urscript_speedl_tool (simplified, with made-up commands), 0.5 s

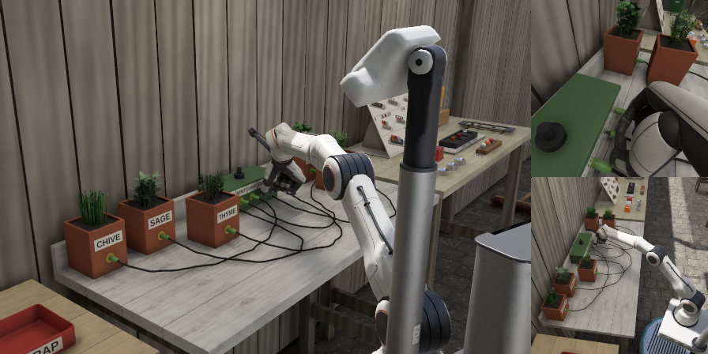R 10 684 1806, -42 89 20, 61 11 78, 0, tips 24 56 153, 28 72 153, 9 63 92, -14 59 82, -31 59 74. Base. Camera 1573, 0 33 95, 100 0 0

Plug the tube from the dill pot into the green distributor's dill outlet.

speedl(in_tool([0.002, -0.001, -0.003, 0.00, 0.00, 0.00]), a=5)
rq_move(229)
set_thumb([-0.002, -0.036, 0.011])
set_index([-0.005, 0.043, 0.009])
set_middle([0.000, -0.005, 0.015])
set_ring([0.000, -0.001, 0.011])
set_little([-0.001, -0.003, 0.010])
set_base([0.000, 0.000, 0.000])
